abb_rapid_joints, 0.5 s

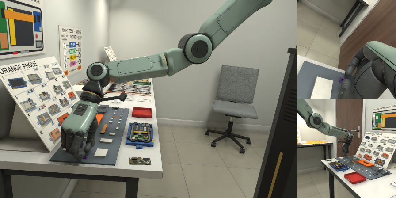R joints -69 36 41 36 -64 -76, 201 630 17, 0 -1 -100, -67 74 -1, 1, tips 23 42 128, 25 71 130, 8 52 90, -13 49 80. Torso joints 700. Base. Camera -387 771 376, 82 -50 -27, -50 -86 8
MoveAbsJ [-68.6,36.0,41.5,36.3,-64.5,-76.0], vmax, fine, tool0;
g_MoveTo 1.2;
Set_thumb [22.5,41.6,128.3];
Set_index [24.6,71.5,130.4];
Set_middle [8.3,52.3,89.6];
Set_ring [-13.4,48.6,79.7];
Set_torso [700.1];
Set_base [0.0,0.0,0.0];

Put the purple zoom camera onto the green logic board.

MoveAbsJ [-68.5,37.2,36.9,37.9,-61.6,-78.7], vmax, fine, tool0;
g_MoveTo 1.3;
Set_thumb [22.8,41.1,128.3];
Set_middle [8.3,52.7,89.1];
Set_ring [-13.5,48.6,79.8];
